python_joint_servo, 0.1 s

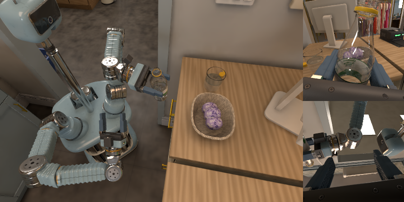R joints 10 56 60 88 65 88 -116, 381 86 952, -67 44 59, -67 -70 -25, 83. L joints -8 -19 23 110 85 -62 67, 442 292 1064, 84 54 -1, 52 -82 -25, 62. Torso joints 237. Camera 744 52 1542, -47 29 -83, 56 83 -3
right.servo_j([0.173, 0.984, 1.051, 1.529, 1.135, 1.539, -2.021])
right.gripper.move(0.083)
left.servo_j([-0.133, -0.335, 0.407, 1.927, 1.476, -1.074, 1.166])
left.gripper.move(0.062)
torso.move(0.237)

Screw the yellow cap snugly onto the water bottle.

right.servo_j([0.229, 1.153, 1.129, 1.643, 1.353, 1.543, -2.344])
left.servo_j([-0.225, -0.326, 0.393, 1.921, 1.539, -0.857, 1.278])
left.gripper.move(0.060)
